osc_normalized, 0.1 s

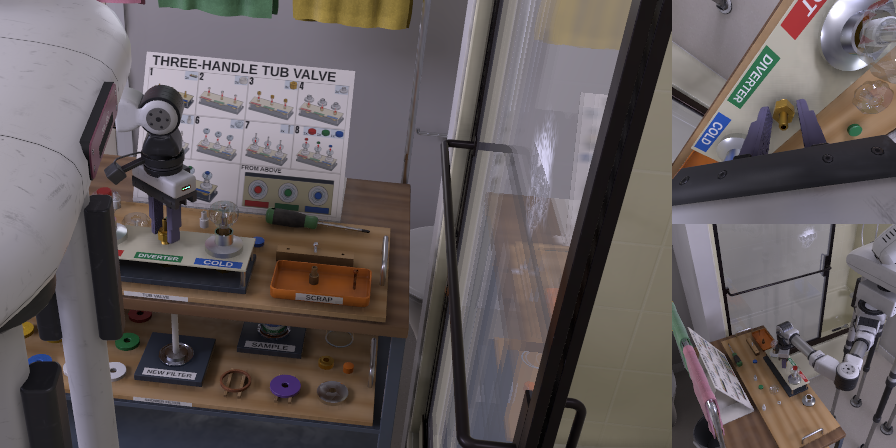R 585 -195 931, 0 1 -100, 71 70 0, 31. Base. Camera -644 -339 1700, 85 -10 -52, -8 -99 7

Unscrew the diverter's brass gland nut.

[0.000, 0.000, 0.000, 0.000, 0.000, 0.000, 0.70, 0.000, 0.000, 0.000]
